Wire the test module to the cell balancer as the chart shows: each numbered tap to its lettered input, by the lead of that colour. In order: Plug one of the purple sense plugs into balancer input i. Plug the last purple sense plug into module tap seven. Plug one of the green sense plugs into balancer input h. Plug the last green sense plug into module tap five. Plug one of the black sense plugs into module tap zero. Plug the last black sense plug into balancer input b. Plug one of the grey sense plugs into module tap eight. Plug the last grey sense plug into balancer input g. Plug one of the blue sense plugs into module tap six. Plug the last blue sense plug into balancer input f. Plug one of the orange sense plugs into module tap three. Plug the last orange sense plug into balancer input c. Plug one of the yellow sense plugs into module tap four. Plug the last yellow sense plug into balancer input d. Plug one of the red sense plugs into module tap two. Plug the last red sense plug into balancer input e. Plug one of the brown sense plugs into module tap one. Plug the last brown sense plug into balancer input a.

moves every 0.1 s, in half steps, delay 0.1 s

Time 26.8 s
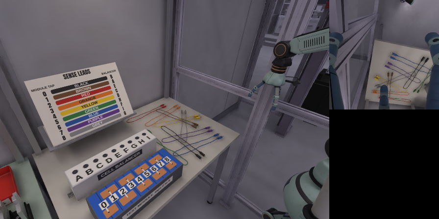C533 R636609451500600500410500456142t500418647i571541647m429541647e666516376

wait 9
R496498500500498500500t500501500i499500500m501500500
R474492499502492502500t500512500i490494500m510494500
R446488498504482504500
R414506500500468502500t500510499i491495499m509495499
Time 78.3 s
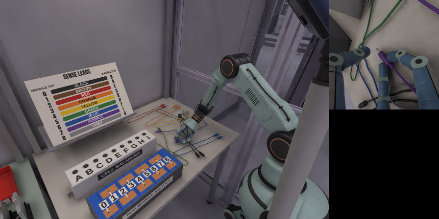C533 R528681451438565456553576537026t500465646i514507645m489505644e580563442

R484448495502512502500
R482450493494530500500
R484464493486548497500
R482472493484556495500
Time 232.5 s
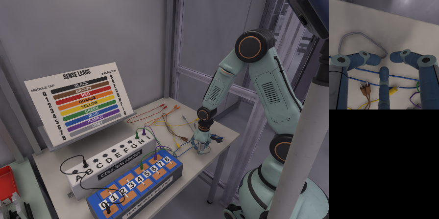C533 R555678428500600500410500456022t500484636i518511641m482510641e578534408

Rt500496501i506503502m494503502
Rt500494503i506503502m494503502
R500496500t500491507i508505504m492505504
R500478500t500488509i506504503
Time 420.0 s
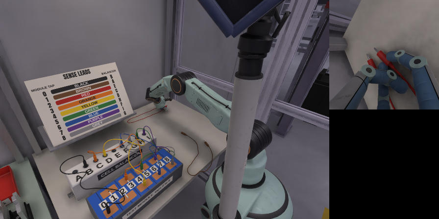C533 R507681545537572559462569438020t500528601i513506646m489504644e526589449

hold
R502470496502500500500
R504436490502500502500
R505406474500500500500
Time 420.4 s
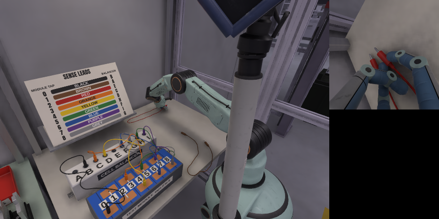C533 R507677544536572560462570439020t500528601i513506646m489505644e526587448

R508396456494500498500
R507394440490498496500
R509400428486498495500
R508408416482498493500
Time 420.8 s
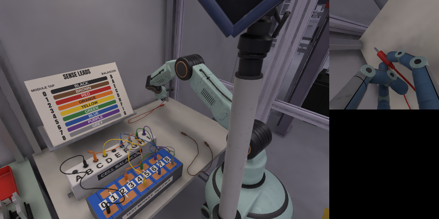C533 R508655533536574557464567435020t500528601i513506646m490505644e530566441

R504418410480496493500
R502426402476494493500
R500432398474492493500
R495438396472490495500
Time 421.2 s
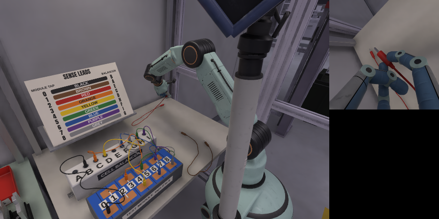C533 R509638513538580547470558425020t500528601i513506646m490505644e535547428

R493442390470488495500
R489450390468486495500
R485452389466484497500
R483458387464482498500
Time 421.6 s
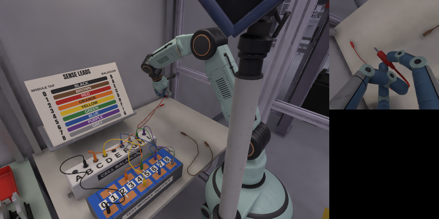C533 R507626489536587533480541411020t500528601i513506646m490505644e541535416

R481464385464480500500
R475468385462478500500
R473472385460476500500
R471476385458472502500
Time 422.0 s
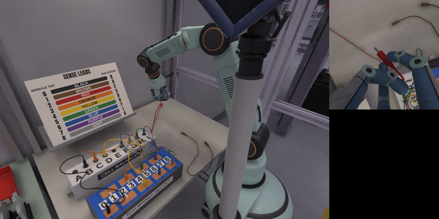C533 R503619463532594515496517402020t500528601i513506646m490505644e546528406

R469480385458470502500
R467484381456468502500
R465490383456468500500
R461494384456466500500
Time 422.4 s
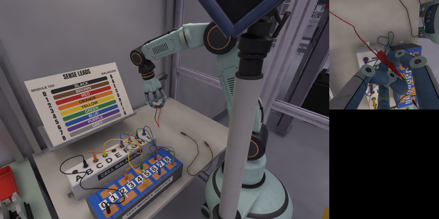C533 R496615437530595493518487403020t500528601i513506646m490505644e547526400

R459500386456466500500
R459504384456464500500
R459508384456464498500
R459514382458466498500
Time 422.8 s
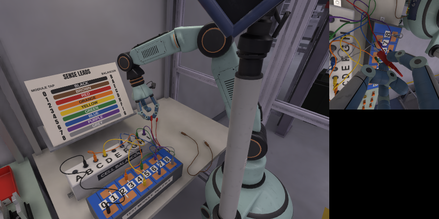C533 R487614412535590473542459419020t500528601i513506646m490505644e542528398

R459520384460466496500
R457526384462466496500
R459532386466466495500
R463540388476468495500
